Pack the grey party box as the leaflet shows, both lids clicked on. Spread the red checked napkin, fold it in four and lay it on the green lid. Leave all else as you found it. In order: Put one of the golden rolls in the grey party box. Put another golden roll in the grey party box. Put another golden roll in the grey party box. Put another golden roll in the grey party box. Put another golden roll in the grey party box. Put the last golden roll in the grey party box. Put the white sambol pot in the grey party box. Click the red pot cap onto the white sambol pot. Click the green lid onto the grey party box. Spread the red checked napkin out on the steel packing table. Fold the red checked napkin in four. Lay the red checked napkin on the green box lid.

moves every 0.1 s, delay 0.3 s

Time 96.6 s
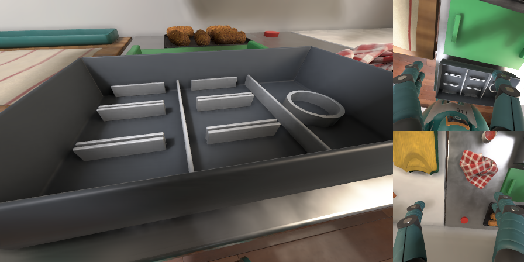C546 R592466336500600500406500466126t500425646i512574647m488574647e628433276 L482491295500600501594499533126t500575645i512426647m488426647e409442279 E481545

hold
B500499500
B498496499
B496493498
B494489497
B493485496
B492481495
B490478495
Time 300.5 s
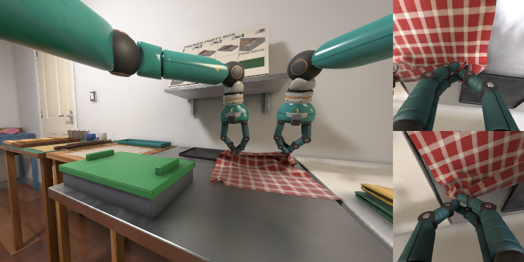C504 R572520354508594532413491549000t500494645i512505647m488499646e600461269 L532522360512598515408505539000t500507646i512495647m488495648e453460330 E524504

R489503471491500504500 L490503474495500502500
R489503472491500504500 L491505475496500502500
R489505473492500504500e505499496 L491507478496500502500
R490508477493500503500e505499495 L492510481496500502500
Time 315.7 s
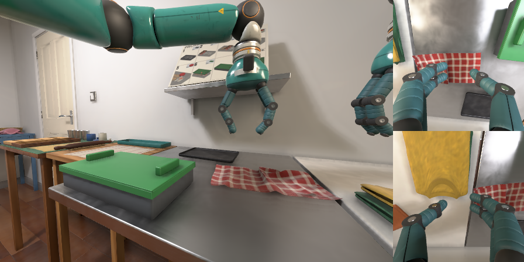C504 R586501306497600501405497530043t500470646i512529647m488529647e623450240 L530504328502600498406503534042t500530646i512471647m488471647e454448327 E524504

L515521509500498499500
L508511505
hold
hold
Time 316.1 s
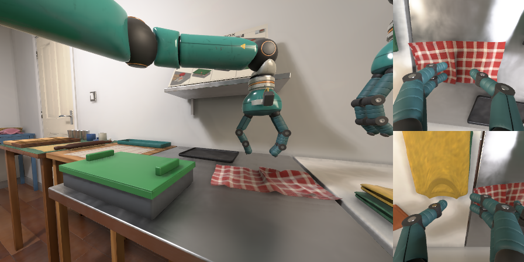C504 R586501306497600501405497530043t500470646i512529647m488529647e623450240 L542518335503600498405503531042t500530646i512471647m488471647e466457327 E524504

L499507500
L499516500501499501500
L499525500
L500527501500499500500
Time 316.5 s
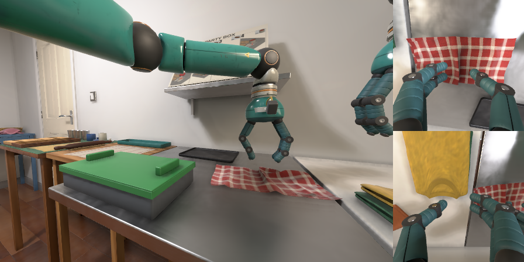C504 R586501306497600501405497530043t500470646i512529647m488529647e623450240 L544521336504600499405504530042t500530646i512471647m488471647e468459327 E524504

L499525501
L500518500e502505500
L500510499e502501500
hold
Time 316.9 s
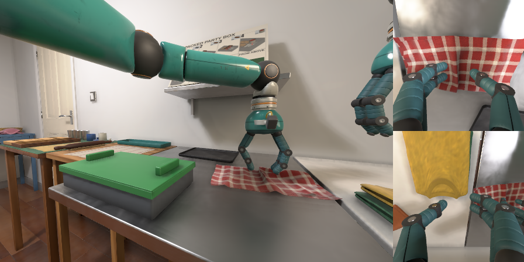C504 R586501306497600501405497530043t500470646i512529647m488529647e623450240 L544530337503600499404503528042t500530646i512471647m488471647e468463327 E524504

hold
L500502500500500500500
Lt500496500i500505500m500504500
Lt500495500m500505500
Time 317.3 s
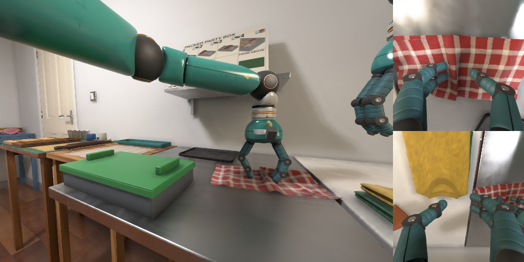C504 R586501306497600501405497530043t500470646i512529647m488529647e623450240 L544534337503600499404503528042t500530645i512471647m488471647e469464327 E524504

Li500505500m500505500
Lt500495500i500506500m500505500
Lt500495500i500505500m500505500
Li500506500m500505500
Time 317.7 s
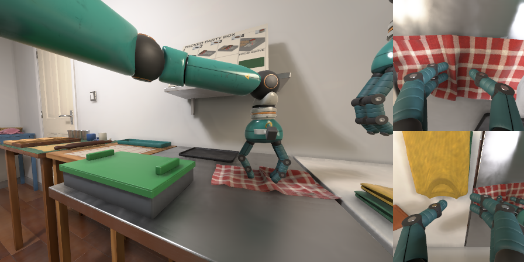C504 R586501306497600501405497530043t500470646i512529647m488529647e623450240 L544534337503600500404503528037t500528645i512474647m488473647e469464327 E524504

Lt500496500i500506500m500505500
Lt500496500i500506500m500505500
Lt500496500i500506500m500505500
Lt500496501i500506500m500505500
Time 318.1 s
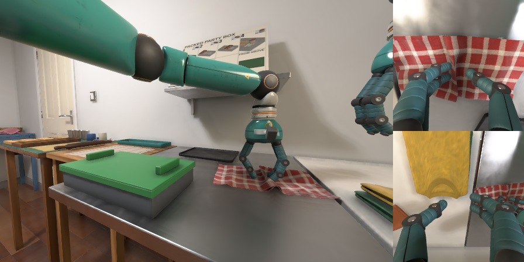C504 R586501306497600501405497530043t500470646i512529647m488529647e623450240 L544534337503600500404503528026t500523645i512480647m488479647e469464327 E524504

Lt500496501i500506500m500505500
Lt500496501i500506500m500505500
Lt500495500i500506500m500505500
Lt500495500i500506500m500505500
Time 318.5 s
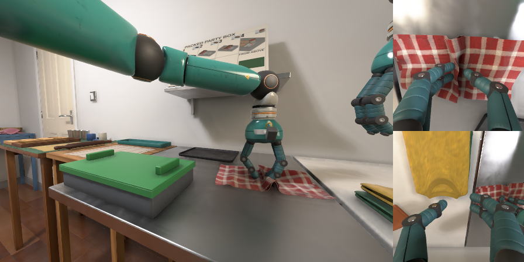C504 R586501306497600501405497530043t500470646i512529647m488529647e623450240 L544534337503600500404503528016t500518645i512486647m488484647e469464327 E524504

Lt500495500i500506500m500506500
Lt500495500i500507499m500506499
Lt500495500i500507499m500506499
Lt500499500m500507499
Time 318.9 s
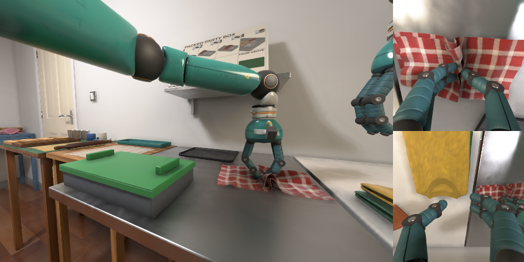C504 R586501306497600501405497530043t500470646i512529647m488529647e623450240 L544534337503600500404503528005t500513646i512492647m488489647e469464327 E524504

Li500503498
Lt500500499i500503498m500508499
Lt500494498i500508497m500506497
Lt500484493i500515494m500511494
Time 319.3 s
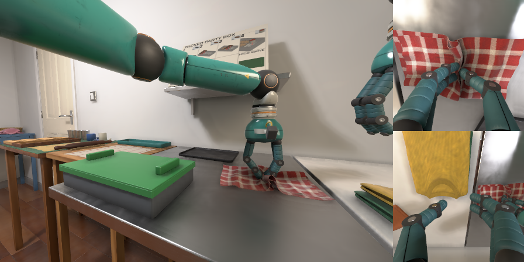C504 R586501306497600501405497530043t500470646i512529647m488529647e623450240 L544534337503600499404503528000t500510646i512495648m488492648e469464327 E524504

Lt500476487i500521489m500517490
Lt500474485i500522488m500519489
hold
hold
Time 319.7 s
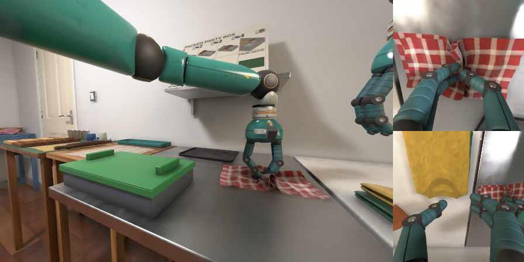C504 R586501306497600501405497530043t500470646i512529647m488529647e623450240 L544534337503600499404503528000t500510646i512496648m488496647e469464327 E524504

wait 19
L499502500
L499500500
L499496500
L500491500
L500482500
L500477500
L500484500
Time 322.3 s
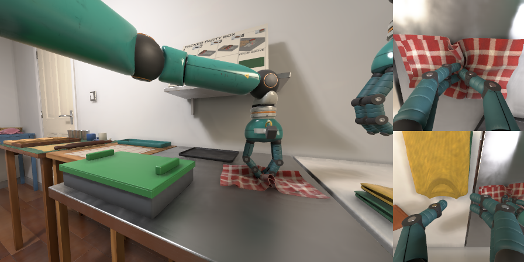C504 R586501306497600501405497530043t500470646i512529647m488529647e623450240 L544534337503600499404503528000t500509645i512497647m488497646e468464327 E524504

hold
hold
hold
hold
